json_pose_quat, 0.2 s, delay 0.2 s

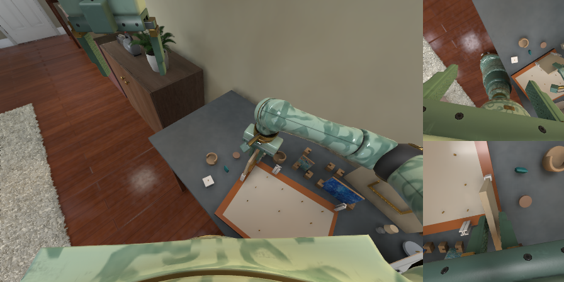R 402 -173 156, 2 -1 -100, 63 77 0, 18. L 435 152 471, 0 0 -100, 0 -100 0, 110. Base. Head -2 54. Camera 117 -2 637, 59 -2 -81, -3 -100 0
{"right": {"position": [0.402, -0.173, 0.156], "rotation": [0.009, 0.336, 0.942, -0.003], "gripper": 0.018}, "left": {"position": [0.435, 0.152, 0.471], "rotation": [0.000, 1.000, 0.001, 0.001], "gripper": 0.110}, "base": [0.000, 0.000, 0.000], "head": [-0.033, 0.935]}

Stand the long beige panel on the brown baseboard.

{"right": {"position": [0.402, -0.174, 0.189], "rotation": [0.009, 0.340, 0.940, -0.003]}}
